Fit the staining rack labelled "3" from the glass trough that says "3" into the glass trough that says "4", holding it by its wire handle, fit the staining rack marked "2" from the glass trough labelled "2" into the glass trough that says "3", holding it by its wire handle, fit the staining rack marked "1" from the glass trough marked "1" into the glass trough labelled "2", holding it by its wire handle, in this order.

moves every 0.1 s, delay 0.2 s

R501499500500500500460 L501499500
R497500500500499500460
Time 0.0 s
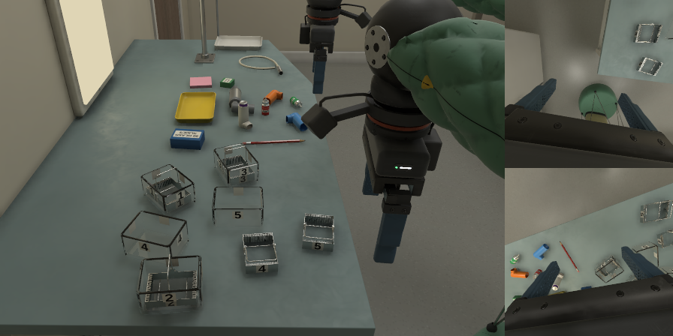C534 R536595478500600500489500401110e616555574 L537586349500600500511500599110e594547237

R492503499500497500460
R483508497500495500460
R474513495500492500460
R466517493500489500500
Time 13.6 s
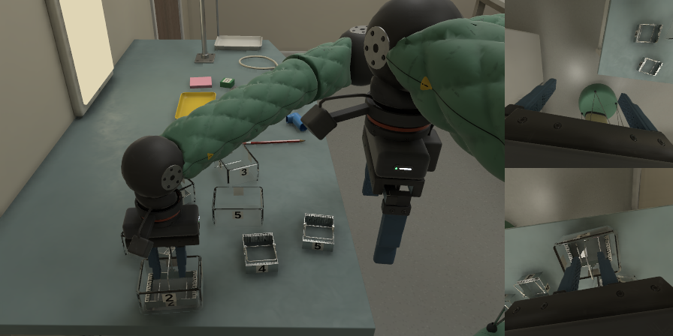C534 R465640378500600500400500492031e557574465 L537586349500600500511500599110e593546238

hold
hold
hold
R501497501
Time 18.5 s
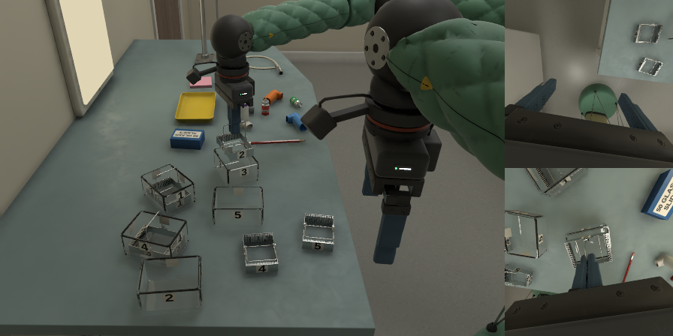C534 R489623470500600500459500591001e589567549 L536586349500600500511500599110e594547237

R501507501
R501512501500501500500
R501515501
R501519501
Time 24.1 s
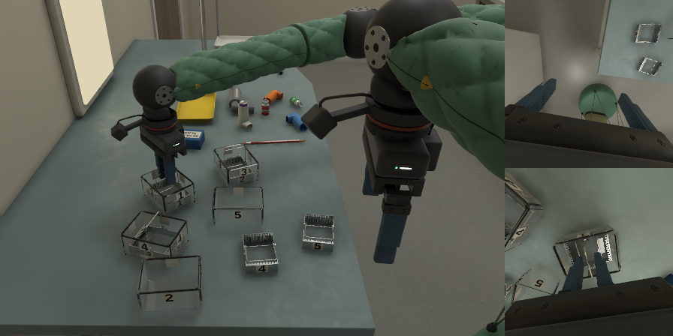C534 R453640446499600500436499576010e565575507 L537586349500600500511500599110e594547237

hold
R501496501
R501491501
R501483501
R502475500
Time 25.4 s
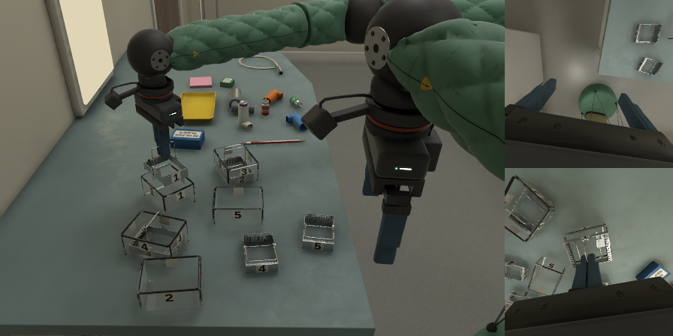C534 R453623446499600500436499576001e565566508 L537586349500600500511500599110e594547237

hold
hold
R502498502
hold
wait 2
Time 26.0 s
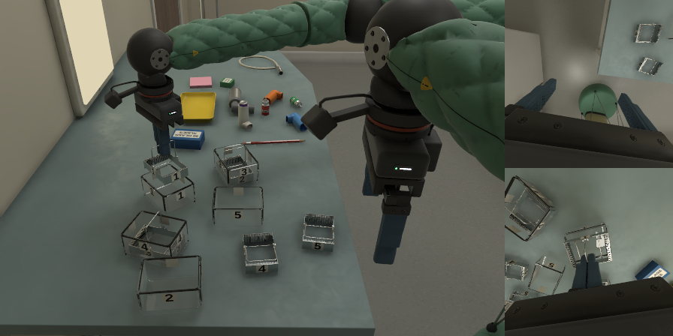C534 R453623447499600500436499576001e565566508 L537586349500600500511500599110e594547237

R502492499500498500500
R502486496500496500500
R504483486500492500500
R506484476500489500500
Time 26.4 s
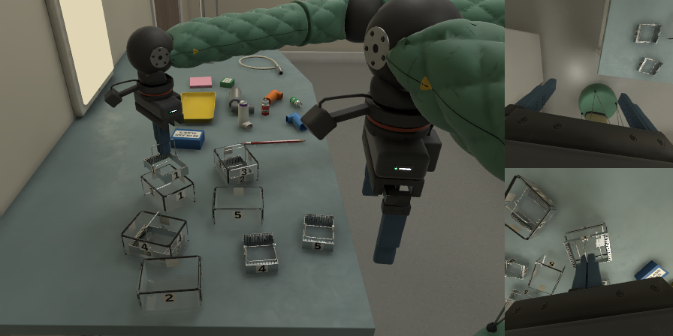C534 R453621446500600500434499575001e565566508 L536586349500600500511500599110e594547237

R508487464500486500500
R509491455500483500500
R510495450500481500500
R510497450500481500500
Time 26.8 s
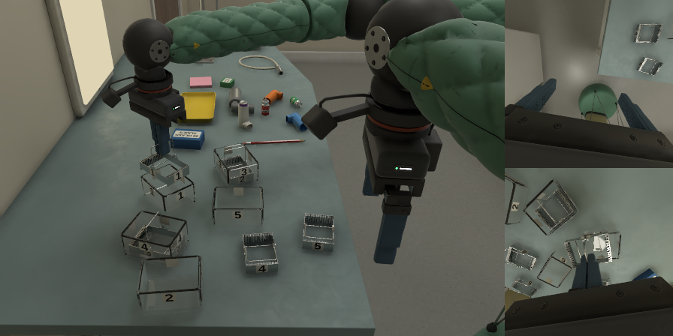C534 R454616436499600500424499565001e563563503 L537586349500600500511500599110e594547237

R511498448499481500500
R510498449499482500500
R510498450500481500500
R511498449500481500500
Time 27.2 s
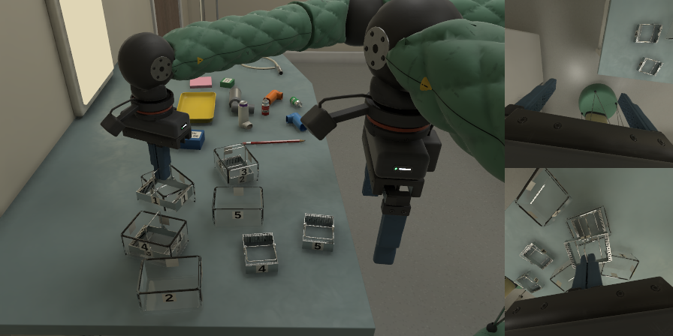C534 R458615414500600500409500540001e560562491 L536586349500600500511500599110e593547238

R511500450500482500500
R510503454499483501500
R508508462499485501500
R506512471500487500500
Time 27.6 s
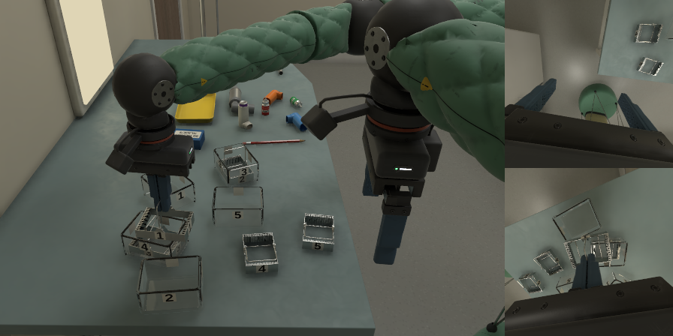C534 R463616389500600500401500510001e558562476 L537586349500600500511500599110e593547238

R504513483500491500500
R503511492500494500500
R502506499499497500500
hold
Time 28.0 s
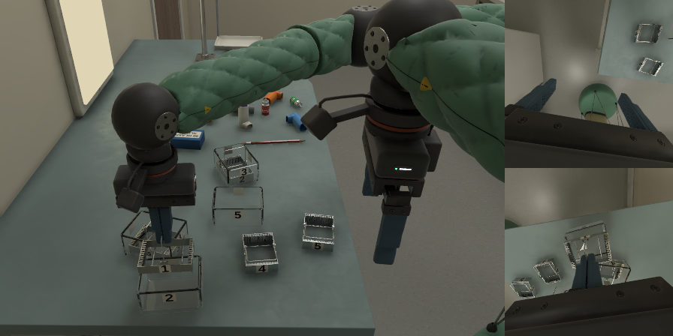C534 R465621378500600500400500493001e557564467 L537586349500600500511500599110e593547238

hold
hold
R502502501500499500500
R502506501
R502511502
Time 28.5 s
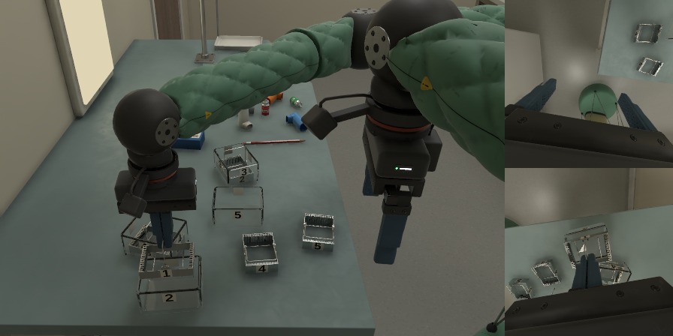C534 R465622377500600499400500491001e557566466 L537586349500600500511500599110e593547238

R502515502500499500500
R502520501
R501521500
R501520501
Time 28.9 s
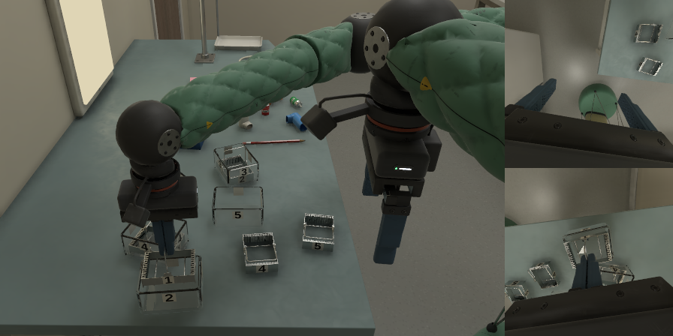C534 R465627378500600499400500490001e557568467 L537586349500600500511500599110e593547238

R501517501
R501512501500500501500
R501508501
R502503502
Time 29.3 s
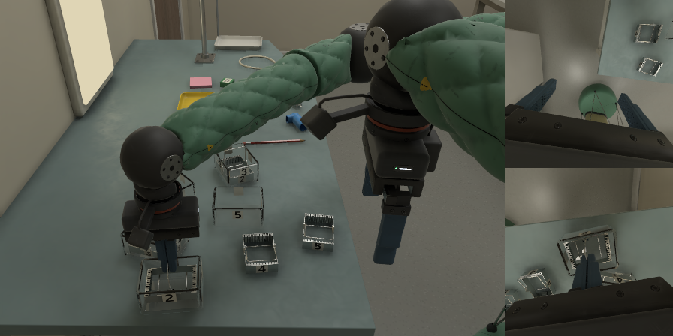C534 R465637378500600500401500489001e557573466 L537586349500600500511500599110e593547238

R502499501
R501498501
hold
R501498501500500500530
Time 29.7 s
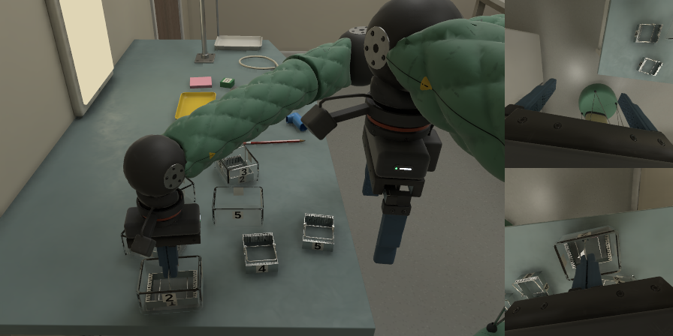C534 R465640378499600500401499489001e558575466 L537586349500600500511500599110e593547238

hold
hold
hold
hold
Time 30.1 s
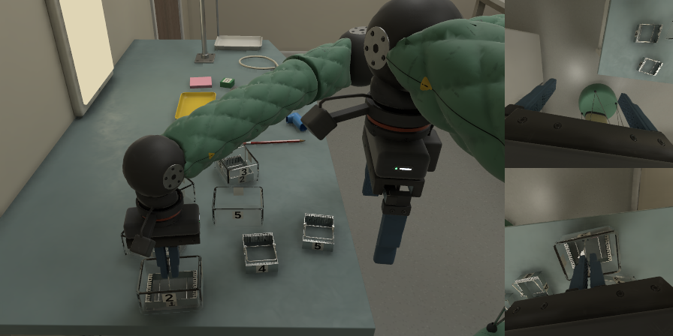C534 R465640378500600500401500489006e558575466 L537586349500600500511500599110e593547238

hold
R502497500
R502491500
R502483501
R502471502
